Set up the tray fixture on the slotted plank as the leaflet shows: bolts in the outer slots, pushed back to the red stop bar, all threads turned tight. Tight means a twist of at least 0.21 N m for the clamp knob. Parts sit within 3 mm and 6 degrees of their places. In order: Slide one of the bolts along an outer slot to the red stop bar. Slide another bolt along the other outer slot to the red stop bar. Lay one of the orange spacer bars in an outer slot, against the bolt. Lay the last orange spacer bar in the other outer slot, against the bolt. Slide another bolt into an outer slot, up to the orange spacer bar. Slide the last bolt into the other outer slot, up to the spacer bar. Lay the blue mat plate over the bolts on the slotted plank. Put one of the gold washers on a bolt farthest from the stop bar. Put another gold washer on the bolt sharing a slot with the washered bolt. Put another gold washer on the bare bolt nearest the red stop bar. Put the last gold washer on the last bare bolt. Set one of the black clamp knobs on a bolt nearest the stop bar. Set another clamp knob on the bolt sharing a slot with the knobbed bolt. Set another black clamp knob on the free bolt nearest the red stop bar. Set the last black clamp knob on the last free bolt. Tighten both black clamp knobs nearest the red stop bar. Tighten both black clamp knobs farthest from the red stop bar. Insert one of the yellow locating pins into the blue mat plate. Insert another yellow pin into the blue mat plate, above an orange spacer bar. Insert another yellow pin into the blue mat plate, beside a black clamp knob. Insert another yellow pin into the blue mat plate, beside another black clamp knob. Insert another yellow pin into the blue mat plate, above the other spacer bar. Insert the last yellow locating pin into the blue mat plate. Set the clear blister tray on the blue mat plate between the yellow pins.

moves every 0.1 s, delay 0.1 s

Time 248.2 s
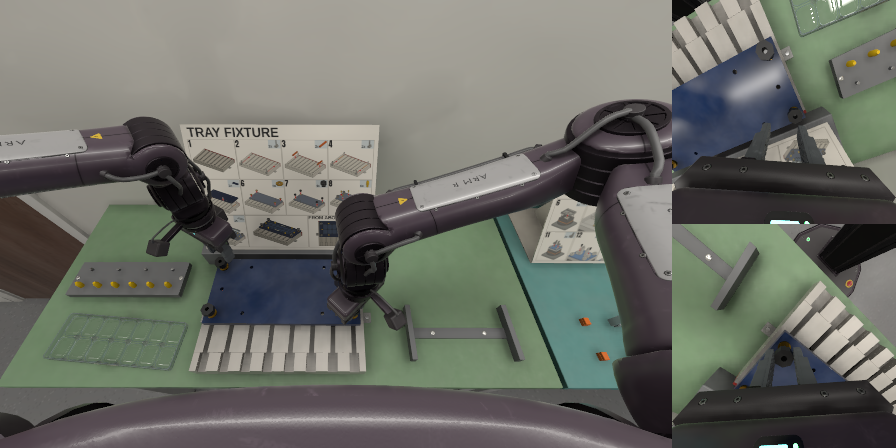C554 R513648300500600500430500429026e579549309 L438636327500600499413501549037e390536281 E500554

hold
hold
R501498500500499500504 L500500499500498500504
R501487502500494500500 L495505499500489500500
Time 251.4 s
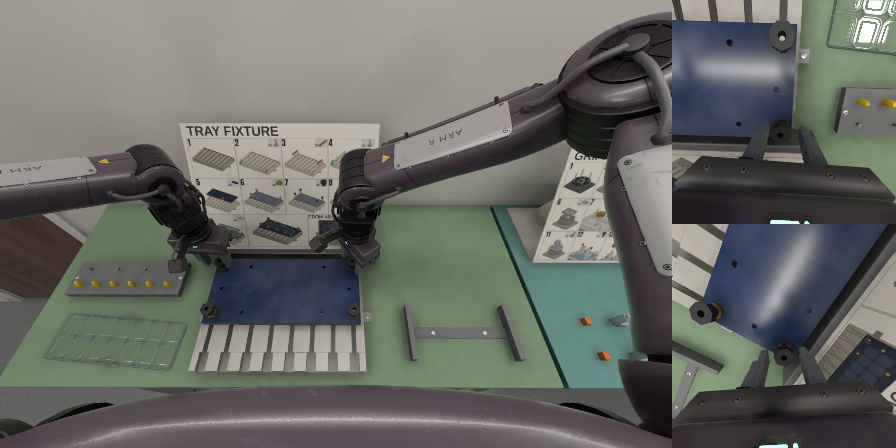C554 R512649329500600499440501580042e568532309 L432648328501600500400501505041e388543279 E500554

R501499498501500500500
hold
hold
hold
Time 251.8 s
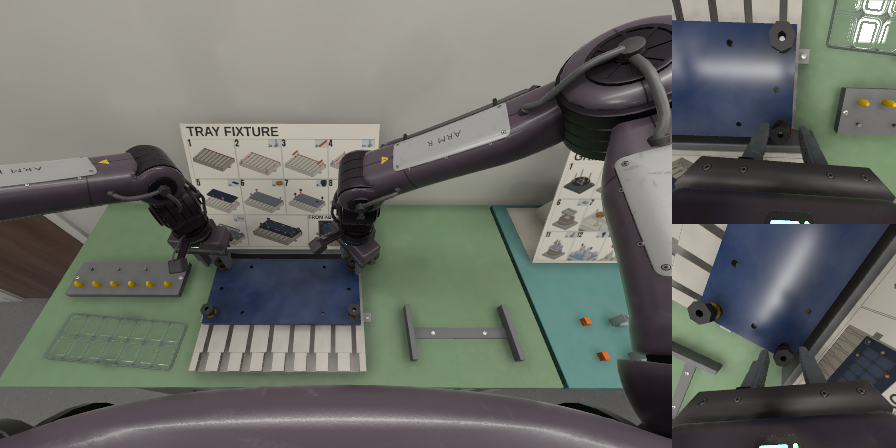C554 R512649329500600500440500580042e568531309 L432649328501600500400501505041e388543280 E500554

hold
L501499500
hold
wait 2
L503499500
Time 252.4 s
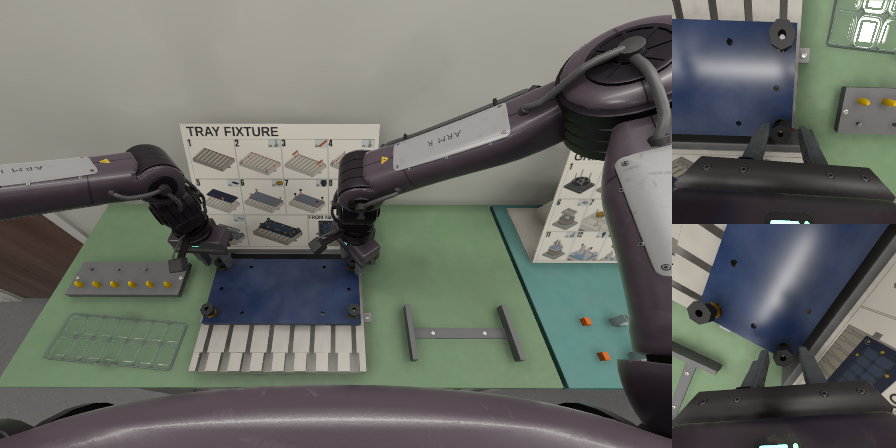C554 R512649329500600500440500580042e568531309 L432649328501600500400501505041e388543280 E500554

R502499499500500500460 L506499500500500501460
R502499499500500500460 L505499500500500501460
R502500499500500500460 L502499499500500500460
L501498499
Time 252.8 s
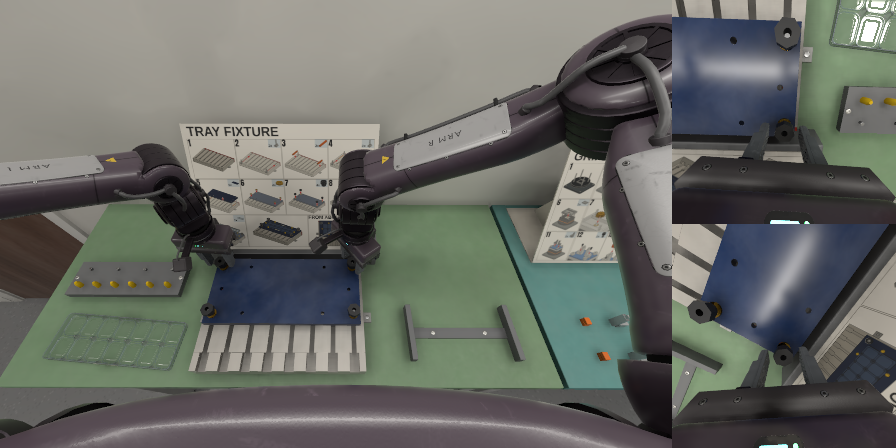C554 R513649329500600500440500580029e568531309 L433649328500600499400500505034e389543281 E500554

R500499499500500500471 L501498499500500500465
hold
R501499499500504500500 L501499499500504500500
R501499499500525501500 L501499499500525500500
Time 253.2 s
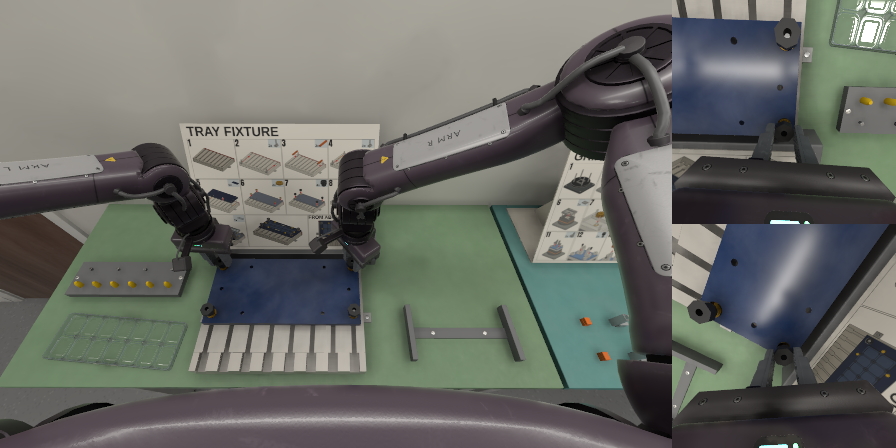C554 R513648329501600500442501582026e568532309 L434648328500600499400500508026e389543281 E500554

R501500499500547501500 L501499499501547500500
R500500499500556500500 L501499499501556500500
R500499499500558500500 L501499500500558500500e501500502
R500499499501558500500 L501499500500558500500
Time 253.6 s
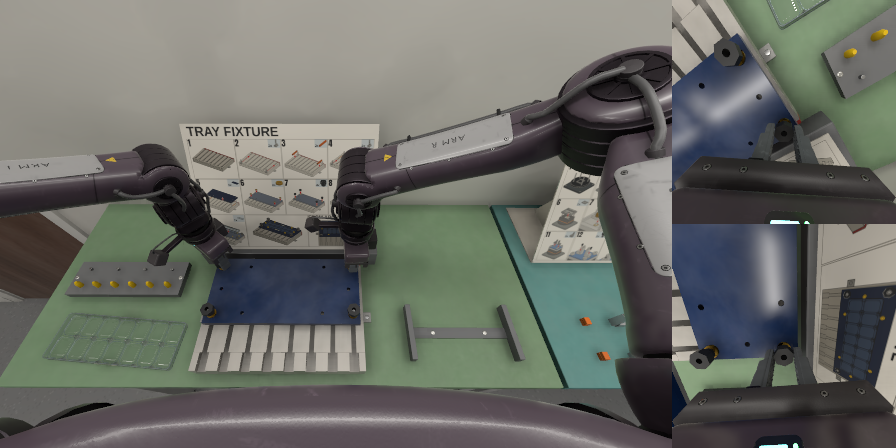C554 R513648329501600499529501596026e572539310 L434648328500600499445501583026e389542282 E500554

R500500500501558500500 L500499500501558500500
R500500500501559501500 L500499500501559500500e499503500
R501500500501559501500 L500499500501558500500
R501499501500558500500 L500499500501558500500
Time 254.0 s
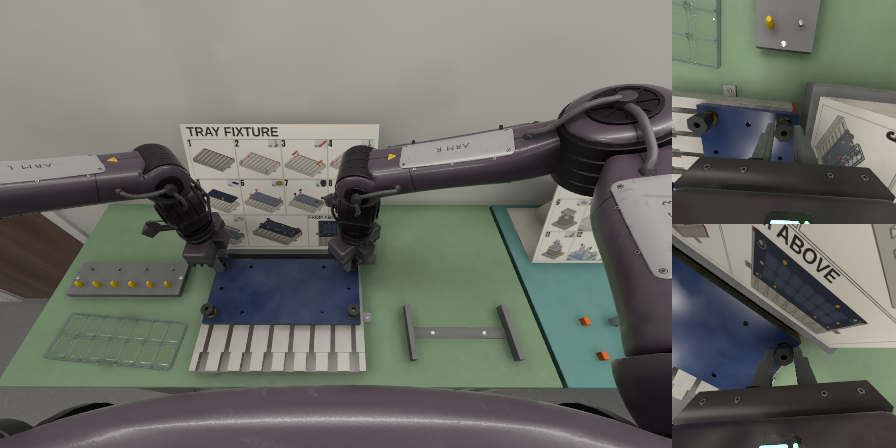C554 R513649329500600499588500547026e576547310 L434649328500600499520501598026e389543282 E500554

R501500501500558500500e503513499 L500499500501558500500e501501501
R501500500501559500500 L500499501501559500500
R501499500501559499500 L501499501501559500500e502501502
R501499500501558499500e499504500 L501499501501558500500
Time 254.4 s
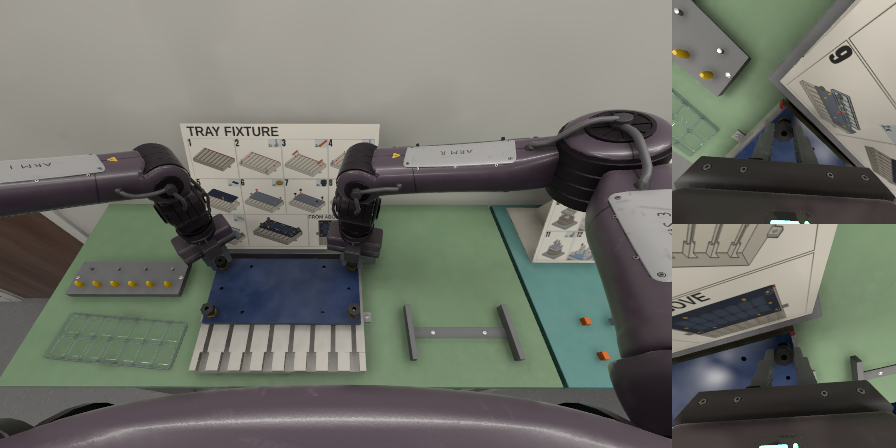C554 R513648329500600499592500460026e578553309 L434648328500600499589501546026e390542282 E500554

R502499500501558500500e499500500 L501499501501558499500e501499501
R502500500501558500500e498499500 L501499501501559499500e500505500
R502499500500558500500e500501500 L501499500501558499500
R502499500500558500500e497498501 L501499500501558499500e500500500
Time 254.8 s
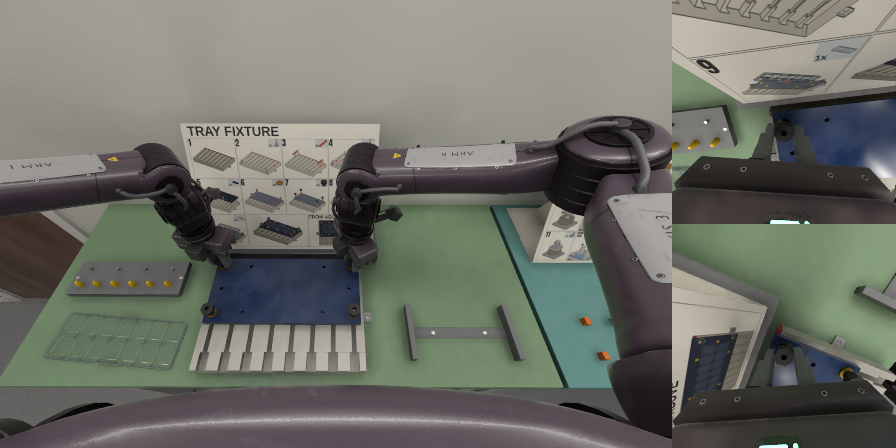C554 R513649329500600499527499404026e579553309 L434649328500600499591499459026e390542282 E500554

R502500500500559499500e497500501 L502499500501559500500e500502501
R502500500500559499500e497500501 L502499500501559500500
R502500500501556499510e498502500 L502499500500556499510e502502502
R502499499501546499508e499500500 L502499500500546499508
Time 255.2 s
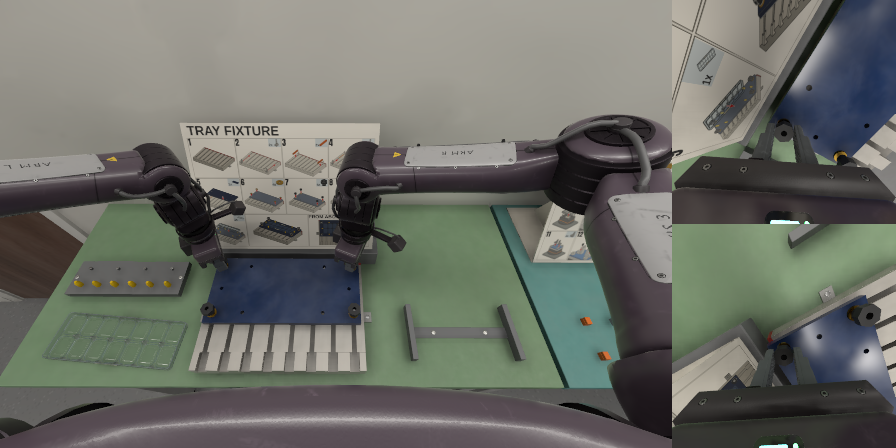C554 R513648329500600499442499418026e579553309 L434648328500600499526499403026e390542282 E500554

R502499499500533500500e497495501 L501499500501533500500
R502499499500517500500 L501499500501517500500e502500502
L501499500500505500500
hold
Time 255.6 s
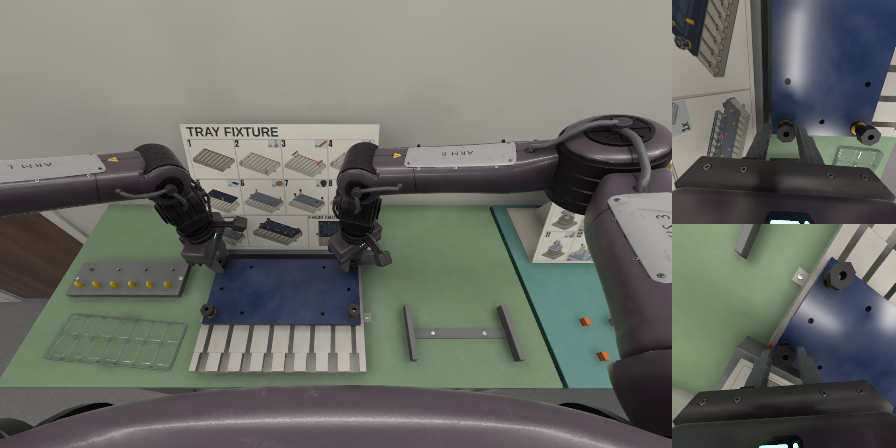C554 R513649329500600499420500440034e578552309 L433649328500600499495499400034e389542282 E500554

R500499499
L501499498
hold
hold
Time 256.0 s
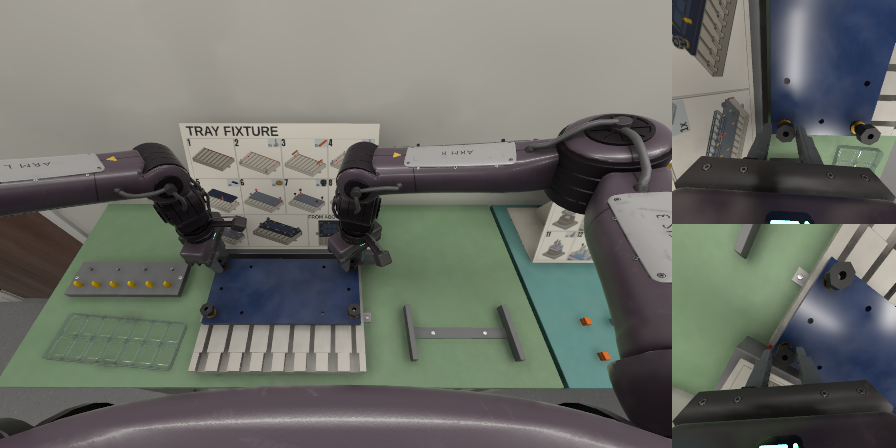C554 R513648329500600499420500440034e578552309 L434648328500600499495499400034e389542282 E500554

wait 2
R501499499500476500500e496493501 L501499498500475500500
R501499498500451500500 L501499498500450500500
R501499499501442500500e494483502 L500499499500442500500
R501499499500441501500 L500499499500442501500
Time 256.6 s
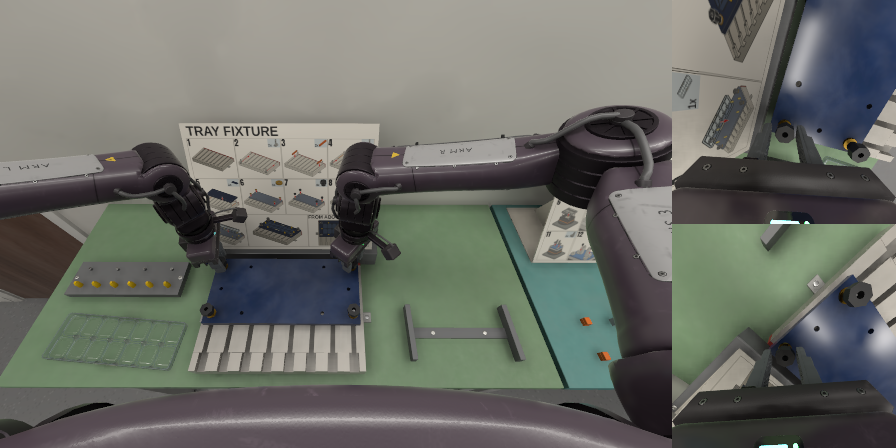C554 R513649329500600499457500410034e576547310 L434648328501600499543499410034e388545281 E500554

R501499499500442500500 L501499499500442501500
R501500499500442500500e491485501 L502500499500442501500
R501499499500441501500 L501499499500441501500
R501499499500442501500 L501499499501441500500
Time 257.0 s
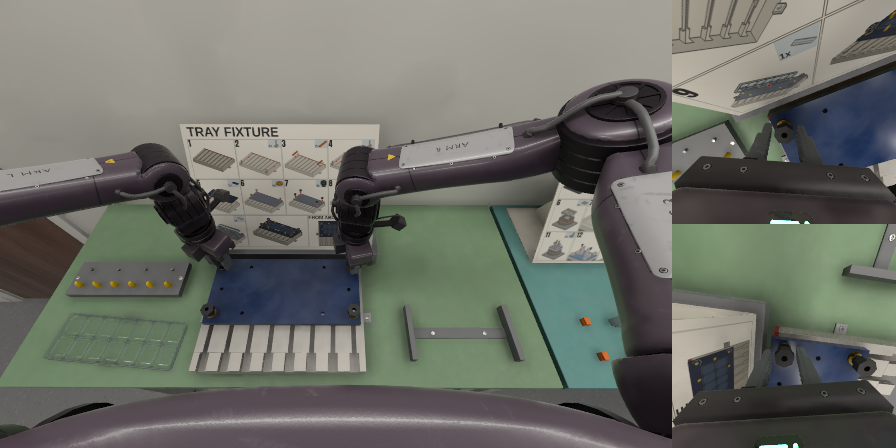C554 R513649329500600499544499410034e574541310 L434649328500600499597500477034e388549280 E500554

R501499498501442500500e487484500 L501499499501442500500e499504500
R501499499501442500500 L501499499500442501500
R501499499500442500500e486482498 L501499499500442501500
R501500499500442500500 L501499499500442500500
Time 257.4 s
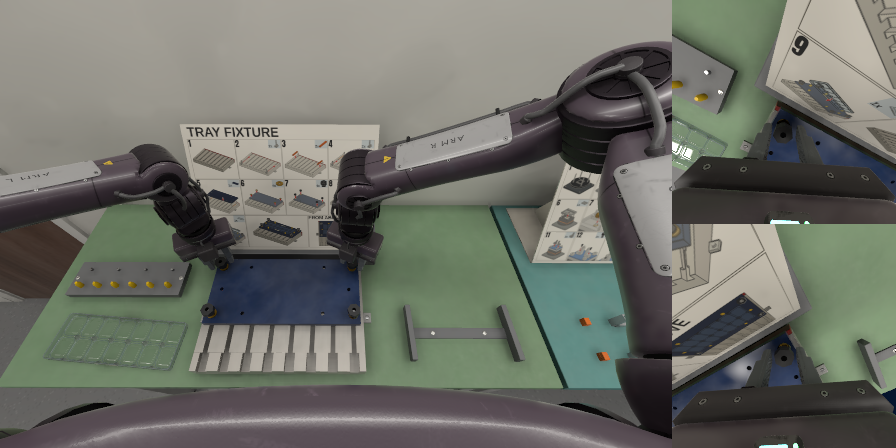C554 R513649329500600500598500478034e569533309 L434649328500600500579500562034e387551279 E500554

R501499499500441501500e494494499 L500499499500442500500e501505501
R501499499500442501500e501503501 L501499499500442500500
R502500499500442500500e500503501 L502499499500441501500
R501500499500442500500e498503501 L501499499500441501500
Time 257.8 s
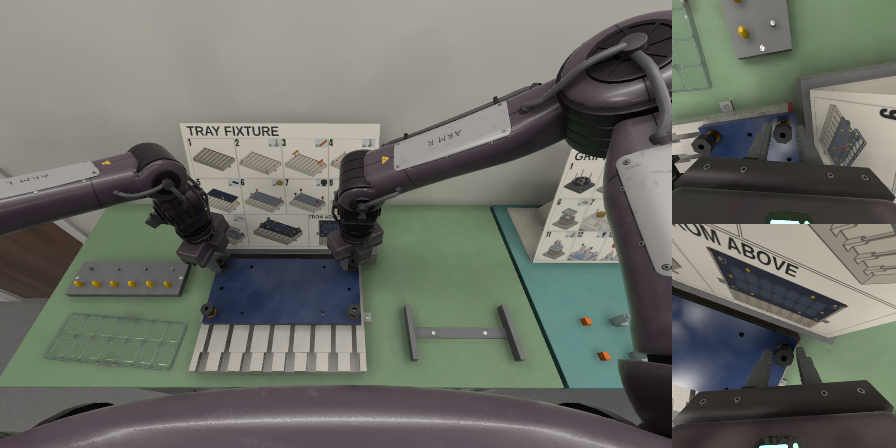C554 R513649329500600500578500563034e567531309 L434649328500600500501500600034e387553278 E500554

R500499499500442501500e499501500 L501499499500442500500
R500499499500441501500e500501500 L500499499500442500500
R501499499500441500500e499503501 L501499498500442500500
R501499499500444500466e499502501 L501499499500444500466
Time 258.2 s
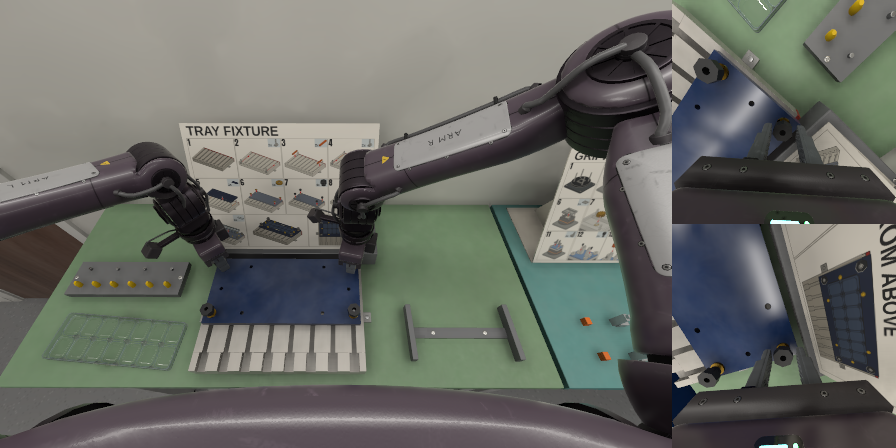C554 R513648329500600499499501600034e568531309 L433648328500600500422500563034e386555277 E500554

R501500499500455500500e501505501 L501500498500454500500
R501500499500467500500 L501499499500467500500
R502499499500483500500 L501499499500483500500
R501499499500495500500
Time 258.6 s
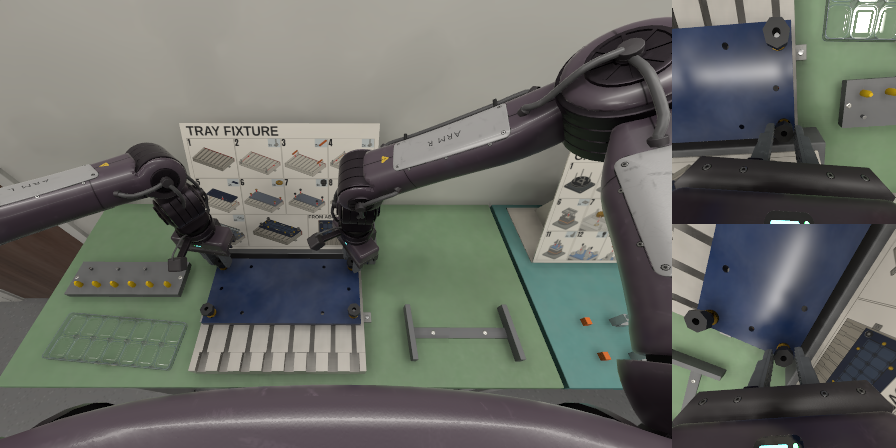C554 R513649329500600499441501581027e567531309 L433648328500600499400500507025e386557277 E500554

L501499499500499500500
hold
hold
hold
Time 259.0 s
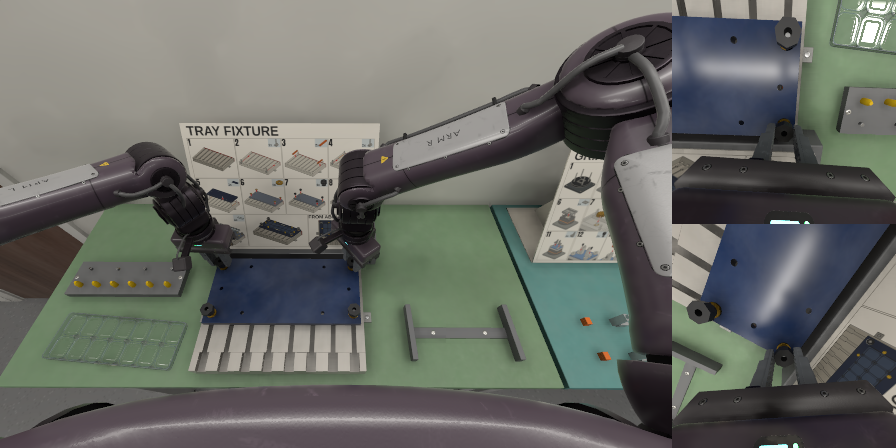C554 R513649329500600499440501580027e567531309 L434648328500600499400500505025e386557277 E500554

hold
hold
R502498499
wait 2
R502498499500525500500 L501499499500525500500
R502498499500549500500 L501499499501550500500
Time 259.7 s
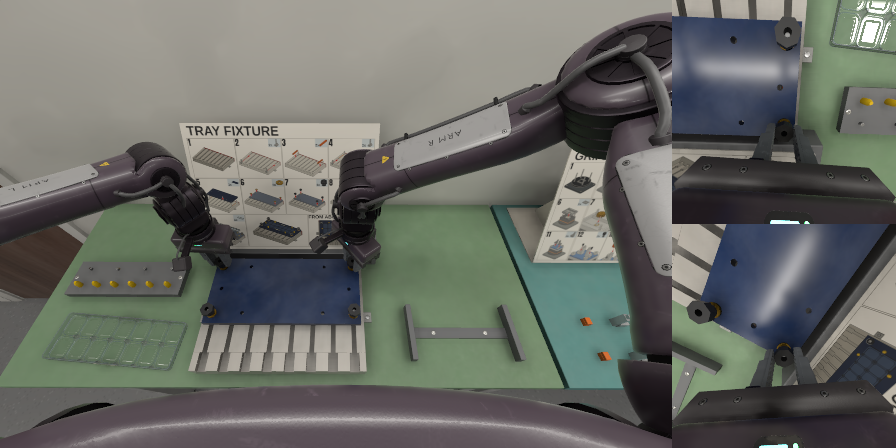C554 R513649329500600499453501588027e569532309 L434648328501600499402501520025e387556277 E500554

R502498499500557500500 L501499499501558500500e503494505
R501498499500558499500 L501499499500558500500
R501498499500559499500 L501499499500558500500
R501498499500559500500 L500499499501559500500
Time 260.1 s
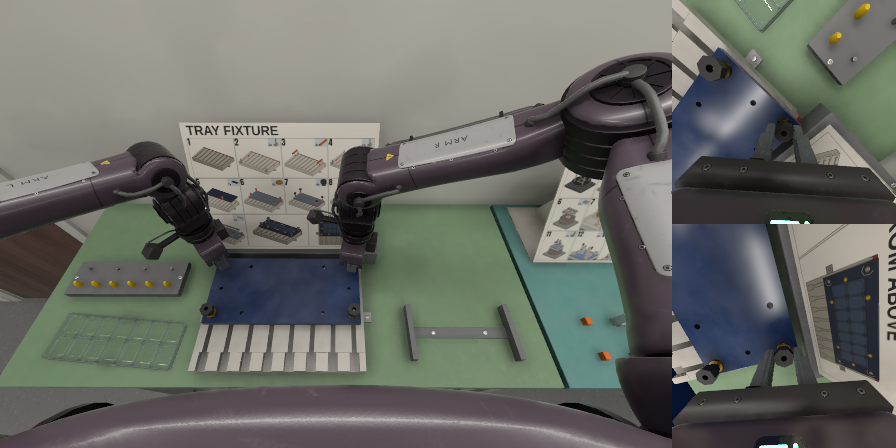C554 R513648329500600499539501592027e573540310 L434648328501600499454501589025e386554278 E500554

R501498499501558500500 L500499499501559500500e502494503
R501498499500558500500 L500499500501558500500
R501499499500558500500 L500499500501558500500
R501498499500559500500 L500499500501558500500e503493505
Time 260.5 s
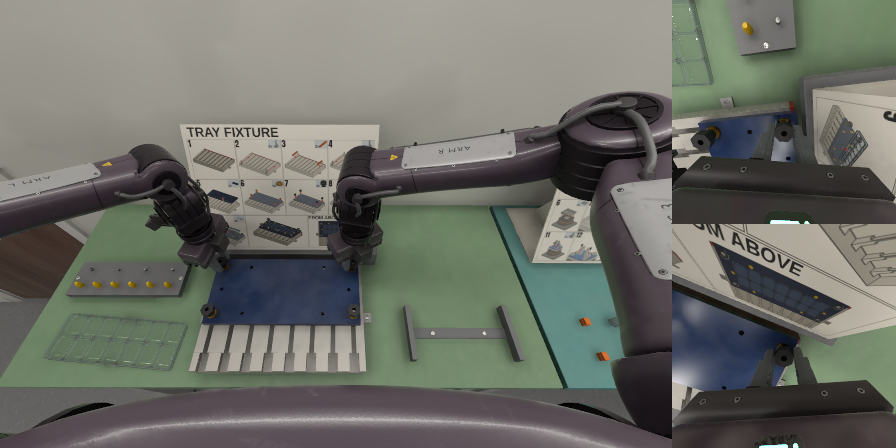C554 R513649329500600499596500527027e577549310 L434649328501600499541501591025e387553278 E500554

R501498500500559500500 L500499500501558501500
R501498500500558499500e501512499 L500499501501558500500
R502498500500558499500e497502501 L500499501501559500500
R502499500501558499500e499501500 L501499501502559500500
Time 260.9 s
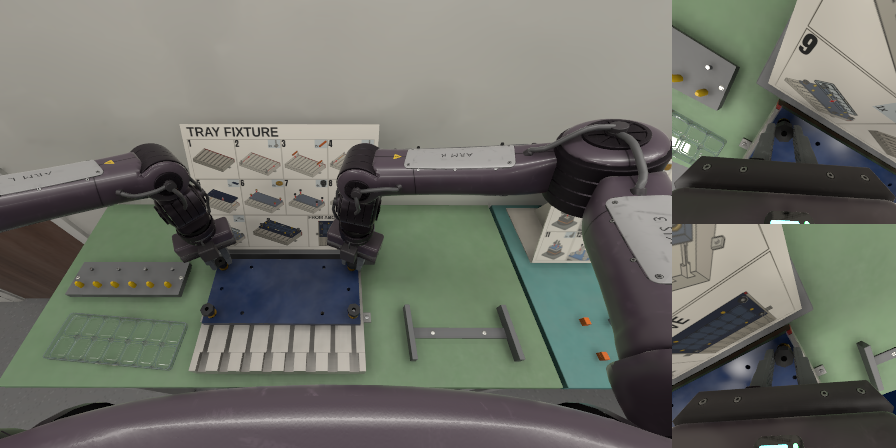C554 R513649329500600499581500441027e578553309 L434649328501600498597500525025e388549280 E500554

R502498500501558499500e500499500 L501499501502558500500
R502498500500558500500e498498501 L501499501501558500500
R502498500500559499500e497497501 L501499501501559500500
R502499499500559499500e497498501 L501499501501558499500
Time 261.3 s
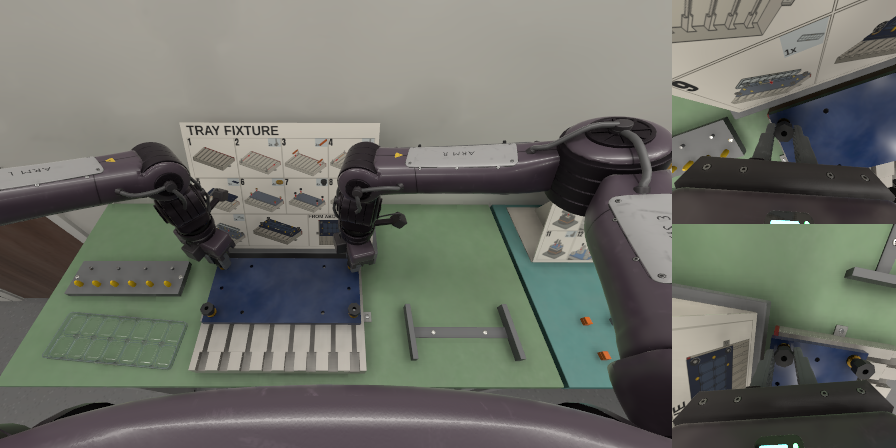C554 R513649329500600499504499400027e579553309 L434649328500600498580499439025e388546281 E500554

R502499499501558499500e499498500 L501499501501558499500
R502498499501556499510e499501500 L502499501501556499510
R502498499500546499507 L502499501501546500509
R502498499500533500500e497497501 L502499500501533500500
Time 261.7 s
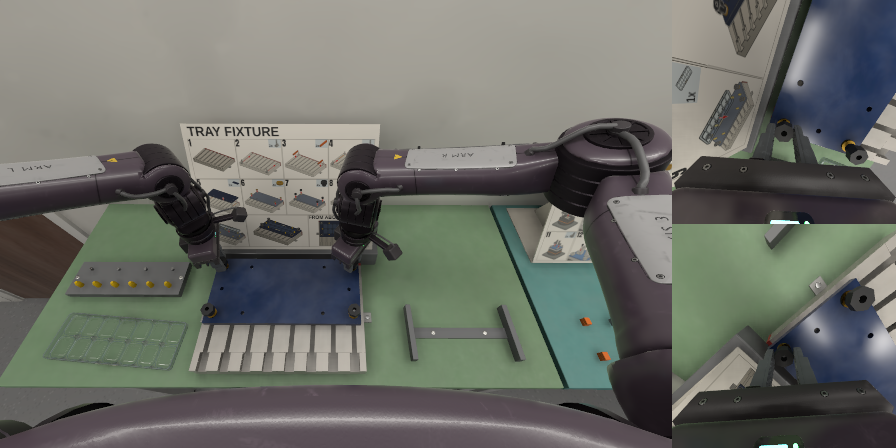C554 R513649329500600500430500429032e579554309 L433649328500600498511498401025e389543282 E500554

R501499499500517500500 L502499500501518500500
hold
hold
R501499499500500500500
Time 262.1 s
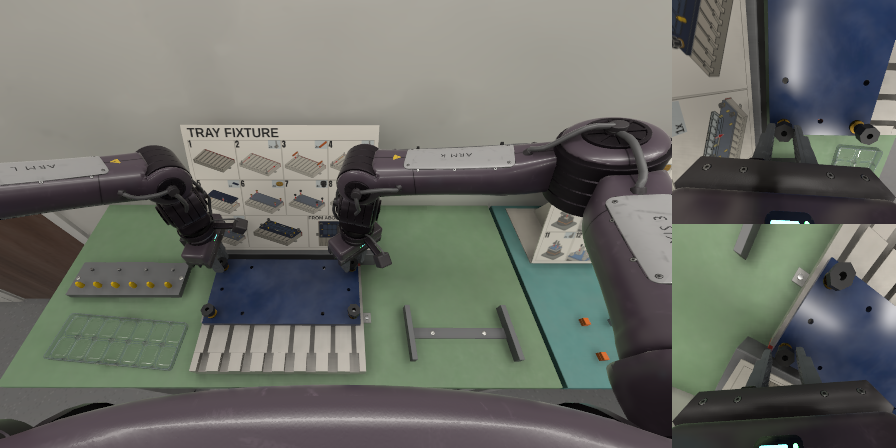C554 R513650329500600500420500440034e578553309 L433650328499600499495499400025e390543282 E500554

hold
hold
L501499499
hold
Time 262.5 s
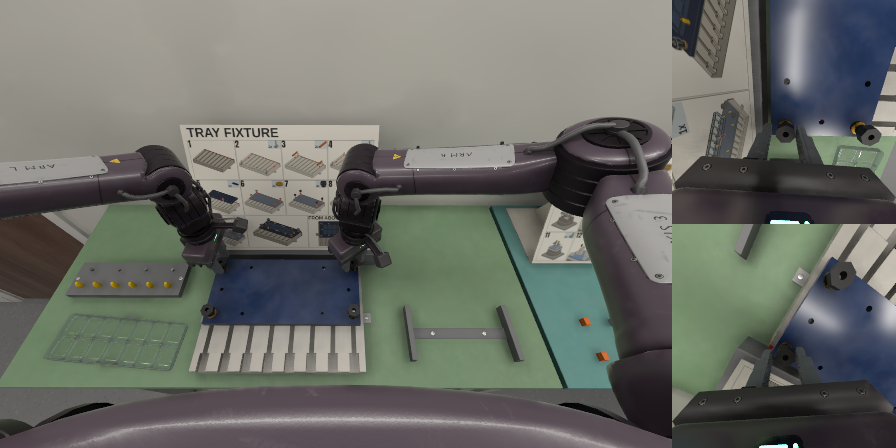C554 R513649329500600499420500440034e578553309 L434650328500600499495499400034e390543282 E500554

hold
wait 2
R501500499 L500499498
hold
hold
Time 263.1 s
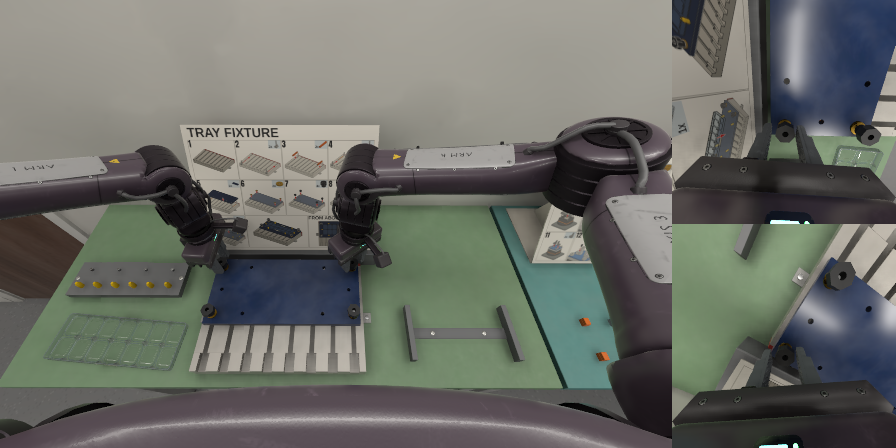C554 R513650329500600499420500440034e578553309 L433650328500600499495499400034e389543282 E500554

hold
R501499498500477500500e495492502 L501499499500475500500
R501499499500453500500 L501499499500450500500
R501499499500445501500 L501499499500442500500
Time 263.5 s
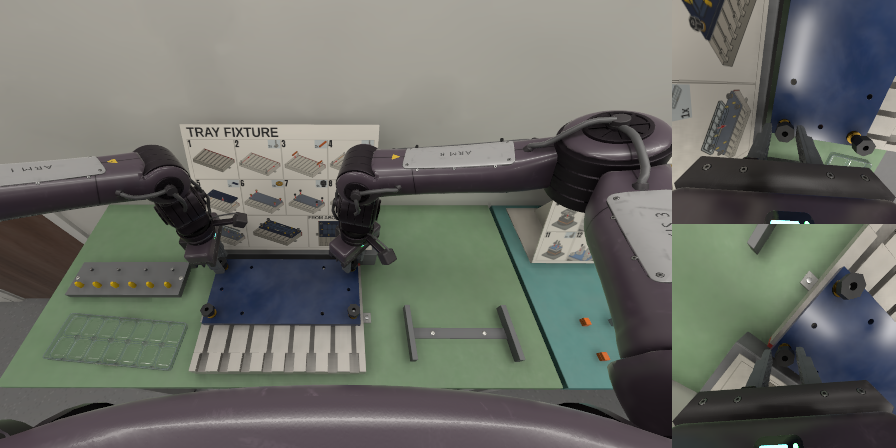C554 R513649329500600499455500411034e577550309 L433649328500600499543499410034e389545281 E500554

R501499499500445501500e495484501 L501499499501442501500
R501499499500446500500 L501499499500442501500e499505500
R501499499500446500500 L501499498500442500500
R501500499500445501500 L501499499500442500500
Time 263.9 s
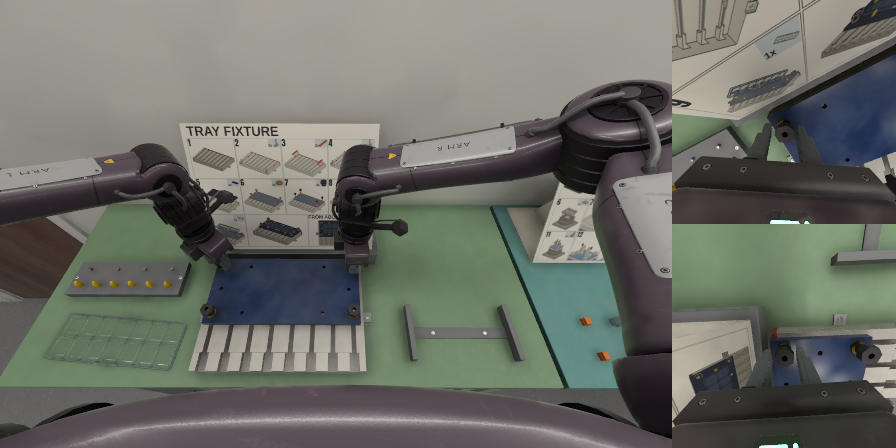C554 R513649329500600499526499403034e574543310 L433649328500600499594499466034e387547280 E500554

R501500499501445501500 L501499499500441501500
R501499498501445500500e489484500 L501499499500441501500e501504502
R502499499500445500500 L501499499500442500500
R501499499500446500500 L501499499500442500500
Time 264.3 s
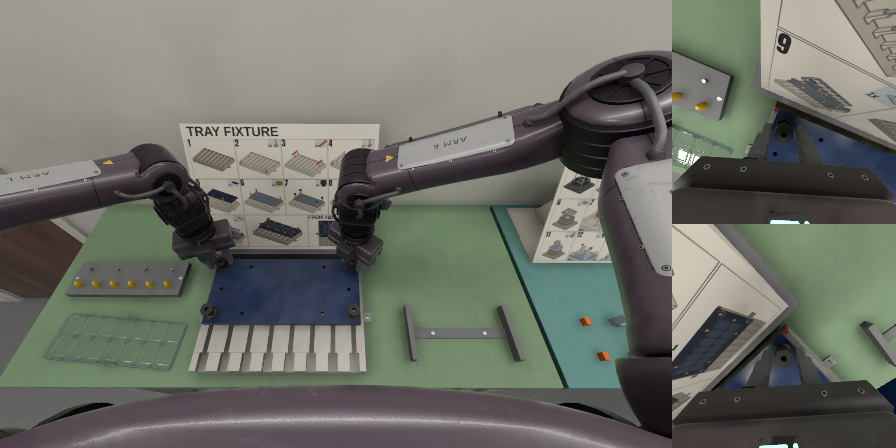C554 R513649329500600499590500456034e571536309 L433649328501600499585500552034e387550279 E500554

R501499499500446500500e487486499 L501499498500442501500
R501499499500445500500e492491499 L501499499500442501500
R501499499500445501500e499500500 L501499499500442500500
R502500499500446501500 L501499499500442500500
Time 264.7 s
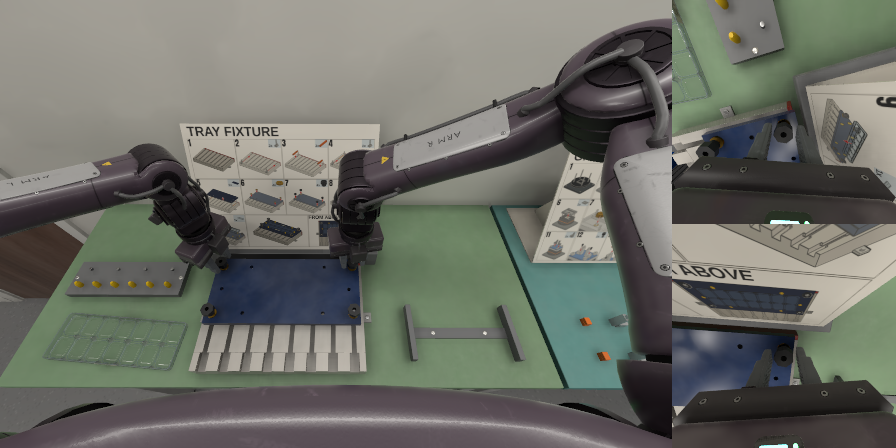C554 R513649329500600499593500538034e568532309 L434649328501600500512500599034e387553278 E500554

R502499499500446500500e498500500 L501499499500442501500e503504502
R501499499500445500500e500504501 L501499499500441501500
R500500499500445501500e499503501 L501499499500442500500
R501500499500445501500e500501500 L501500498500442500500
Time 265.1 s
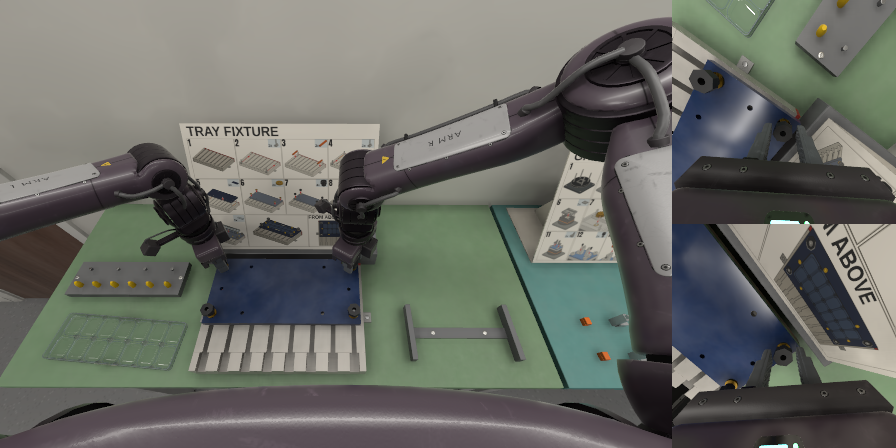C554 R513649329500600499534501594034e568532309 L433649328500600500430500571034e386555277 E500554

R501499498500449500466e499500500 L501499499500444500466
R501499499500463500500 L501499498500454500500
R501499499500479500500 L501499499500467500500
R501500499500491500500 L501500499500482500500
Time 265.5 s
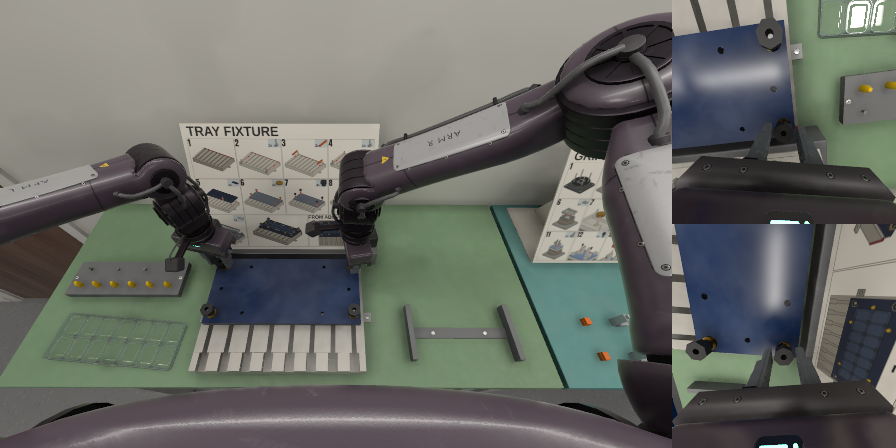C554 R513649329500600499477501597027e567531309 L434649328500600500400500510031e386557277 E500554

hold
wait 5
L501499500
hold
hold
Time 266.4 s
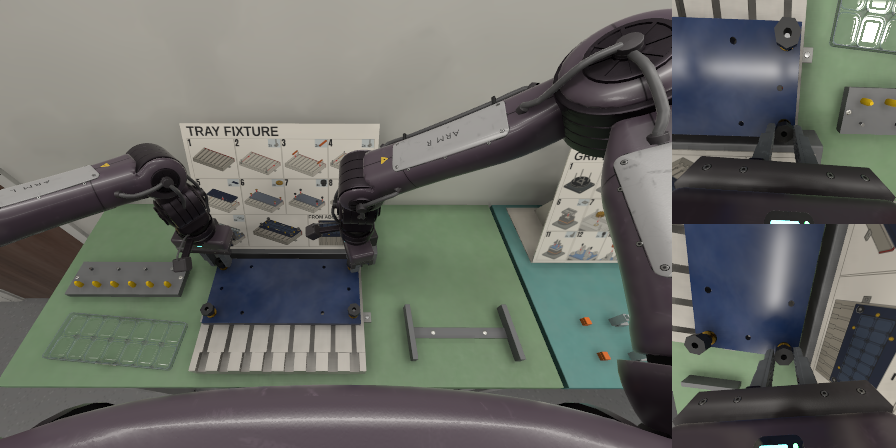C554 R513649329500600499475501597026e567531309 L434649328500600499400500505025e386557277 E500554

R501499499501523500500 L501499500500525500500
R501499499501547500500 L501499500500550500500e503495505
R501500499500554500500 L501499500501558500500
R501500500500555501500 L501499500501558500500
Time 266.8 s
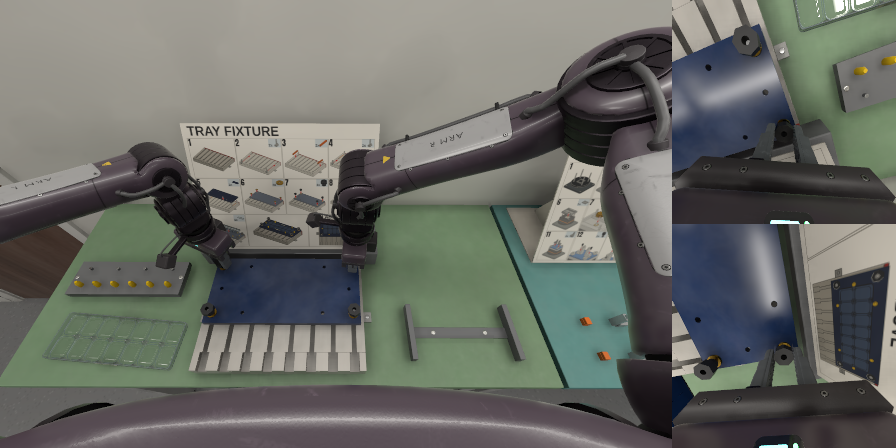C554 R513649329500600499530501595026e570536310 L434649328500600499420501560025e386555278 E500554

R501500500501555500500 L501499500501558500500
R501499500501554500500 L501499500501558500500e503493505
R501499500500555500500 L501499500501559500500
R501500501500555500500 L501499500501559500500
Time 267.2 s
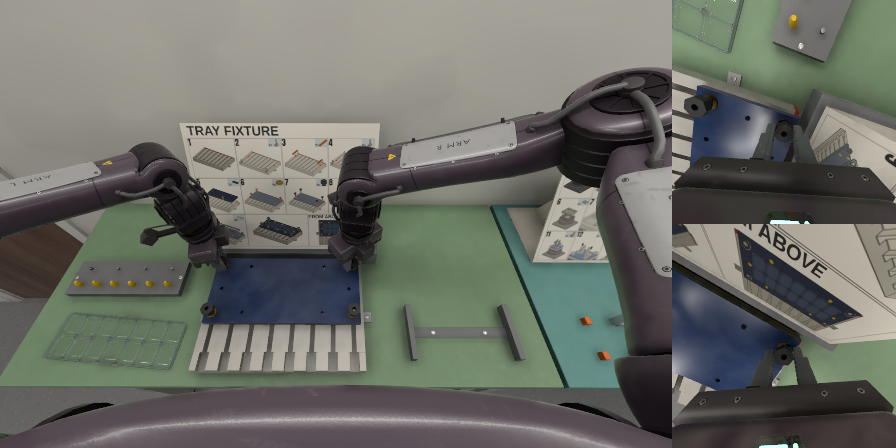C554 R513648329500600499591501540026e575543310 L434649328500600499498501600025e387553279 E500554

R502500501501555499500e502514500 L501499500501558500500
R501500500501555499500 L501499500501558500500
R502500500501555499500 L501499500501558499500
R502500500500555500500 L501499500501559500500
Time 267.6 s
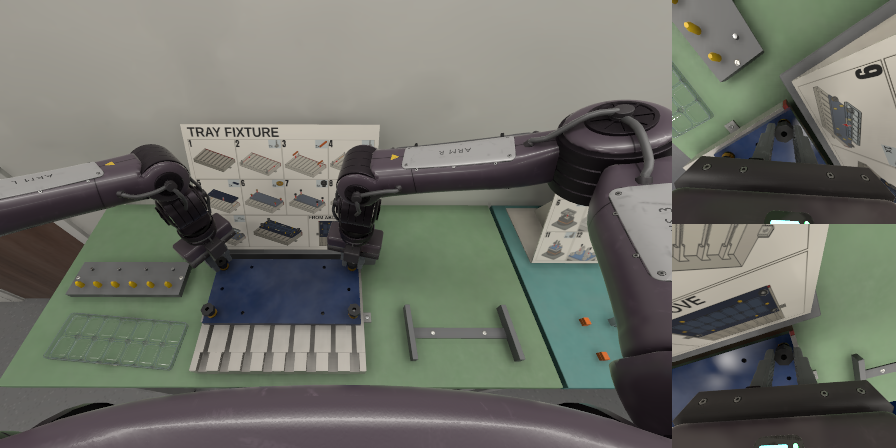C554 R513649329500600499591500458026e578551310 L434649328500600499576500565025e387551279 E500554

R502500500500555500500e503512499 L501499500501559500500e502492504
R502500500500554499500e499504500 L501499501501558500500
R502500500500554499500e499502500 L501499501501558500500
R502500500500555499500e496499501 L501499501501558500500
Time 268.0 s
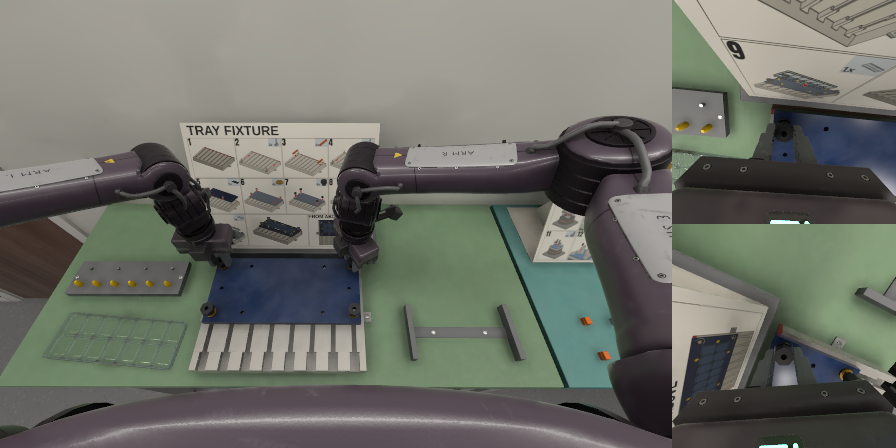C554 R513648329499600499530499405026e579553309 L434649328500600499598500480025e388547281 E500554

R502500499501555499500e499498500 L501499501501559500500
R502500499501555499500e499501500 L501499501501559499500
R503499499500555499500e497500501 L501499501501558499500
R503500499500552500510 L501499500501556500510
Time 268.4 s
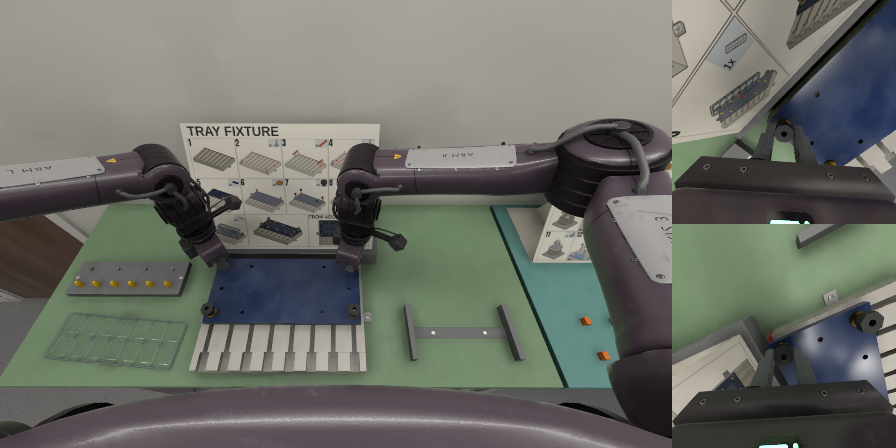C554 R513649329500600500448499414026e579553309 L434649328500600499546498411025e389544282 E500554

R502500499500537499508e499499500 L501499500501546500509
R502500499500520499500e494493502 L501499500501533500500
R502500499500508499500 L501499500501517500500
hold
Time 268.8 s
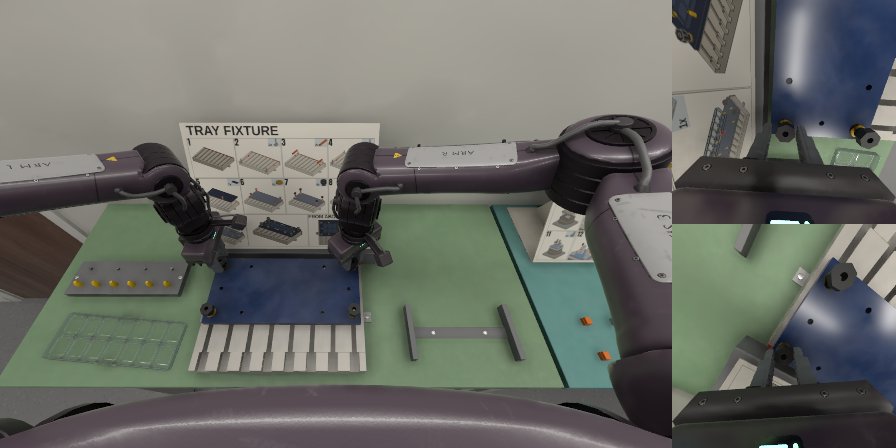C554 R513649329500600499420499440026e579552309 L433649329500600499496499400034e390542282 E500554

L502500498500501500500
R502499499500500500500
hold
R500499498
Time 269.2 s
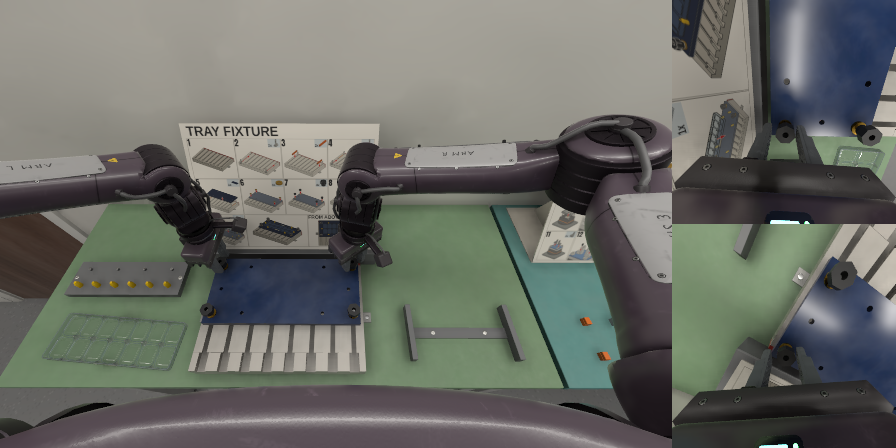C554 R513649329500600499420499441034e579552309 L433649328500600499495499400034e389542282 E500554

hold
hold
hold
R501500499500475500500e494492502 L501498499500475500500
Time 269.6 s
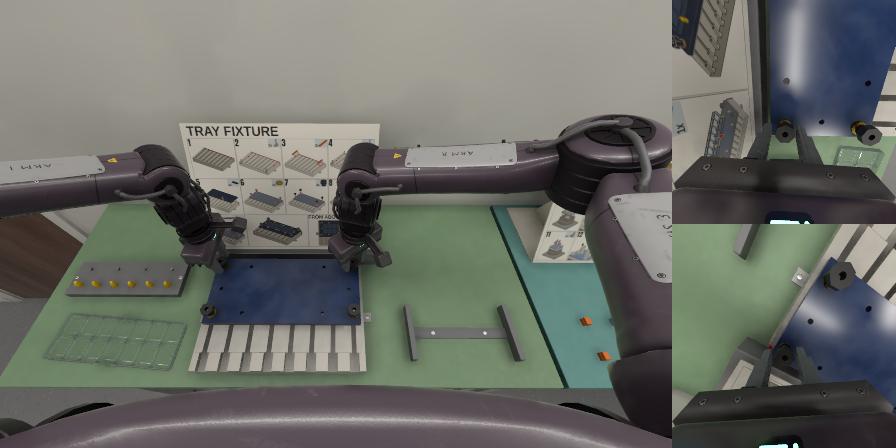C554 R513649329500600499423499436034e579552309 L434649328500600499500499400034e389543282 E500554

R501500499500450500500 L501499499500450500500
R501499499501442500500 L500500499500442501500
R501499498500441500500e494484502 L500499499500442501500
R501499499500442500500 L501498499500442501500
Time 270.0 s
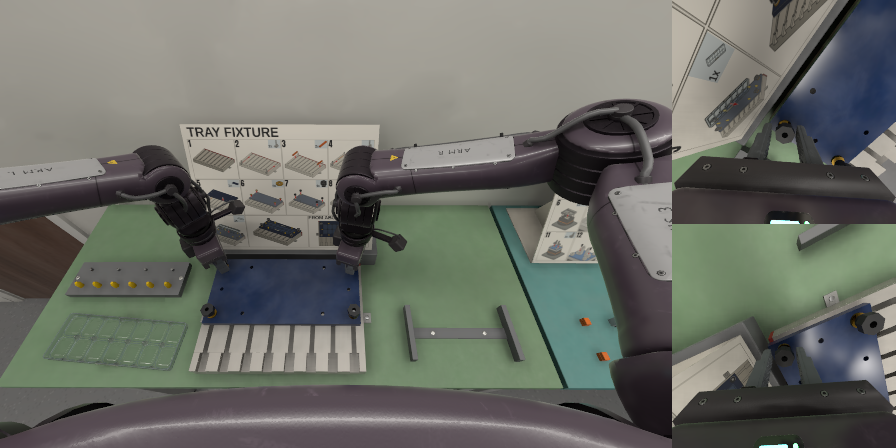C554 R513650329500600499490499401034e576547310 L433650328500600499570499428034e388546281 E500554

R501499500500442501500 L501499499500441500500
R501500499500442501500e490485500 L501500499500441500500
R501499499500442500500 L501499499500442501500e500507500
R501499498500442500500 L501499498500442501500
